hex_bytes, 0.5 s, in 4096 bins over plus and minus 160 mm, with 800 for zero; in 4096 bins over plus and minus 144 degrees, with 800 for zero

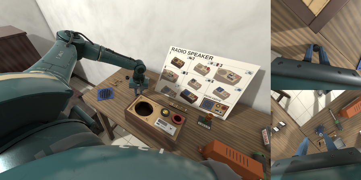R 531 257 -102, 0 100 1, -52 -1 85, 49. L 19 503 460, 0 100 0, -100 0 9, 20. Base. Head 37 45. Camera 1320, 0 71 71, 100 0 0

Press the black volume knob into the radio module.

8008008008008008008E78047FD4E88007FF80BFFF800800800800800
